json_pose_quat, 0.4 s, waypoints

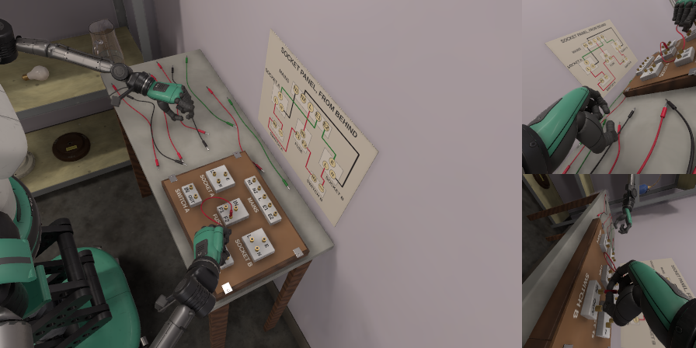R 509 -235 66, 65 11 -75, 8 98 21, 0, tips 16 38 106, 19 55 109, 7 45 63, -10 44 56, -22 42 51. L 584 178 63, 40 -41 -82, -58 58 -57, 6, tips 18 -32 107, 18 -62 108, 6 -44 75, -10 -40 66, -21 -39 60. Base. Camera 332 -564 900, 35 46 -82, 87 -48 10
{"right": {"position": [0.509, -0.235, 0.066], "rotation": [0.343, 0.073, 0.933, 0.084], "gripper": 0.000, "thumb": [0.016, 0.038, 0.106], "index": [0.019, 0.055, 0.109], "middle": [0.007, 0.045, 0.063], "ring": [-0.010, 0.044, 0.056], "little": [-0.022, 0.042, 0.051]}, "left": {"position": [0.584, 0.178, 0.063], "rotation": [0.112, -0.363, 0.883, -0.276], "gripper": 0.006, "thumb": [0.018, -0.032, 0.107], "index": [0.018, -0.062, 0.108], "middle": [0.006, -0.044, 0.075], "ring": [-0.010, -0.040, 0.066], "little": [-0.021, -0.039, 0.060]}, "base": [0.000, 0.000, 0.000]}

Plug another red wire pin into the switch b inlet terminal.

{"right": {"position": [0.508, -0.235, 0.071], "rotation": [0.330, 0.075, 0.937, 0.085], "thumb": [0.018, 0.034, 0.107], "index": [0.019, 0.059, 0.107], "middle": [0.007, 0.044, 0.071], "ring": [-0.010, 0.040, 0.063], "little": [-0.021, 0.039, 0.056]}, "left": {"position": [0.585, 0.178, 0.062], "rotation": [0.111, -0.364, 0.883, -0.276], "ring": [-0.010, -0.040, 0.067], "little": [-0.022, -0.039, 0.059]}, "base": [0.000, 0.000, 0.001]}
